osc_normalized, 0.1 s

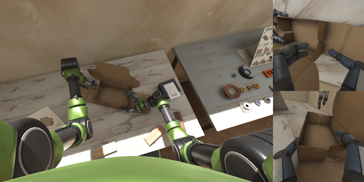R 431 91 64, 33 92 -23, 92 -26 29, 101, tips 0 -57 146, 12 53 149, -12 69 145. L 500 313 105, -13 -47 -87, 16 86 -49, 47, tips 0 33 130, 12 -31 131, -12 -32 131. Base. Camera 92 2 902, 44 1 -90, 2 -100 0

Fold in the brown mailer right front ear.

[0.000, 0.000, 0.000, 0.000, 0.000, 0.000, -0.41, 0.000, -0.013, -0.004, 0.000, 0.010, -0.002, 0.000, 0.010, -0.004, 0.050, 0.146, -0.076, 0.002, -0.010, -0.003, 0.25, 0.000, 0.000, 0.000, 0.000, 0.000, 0.000, 0.000, 0.000, 0.000, 0.000, 0.000, 0.000]
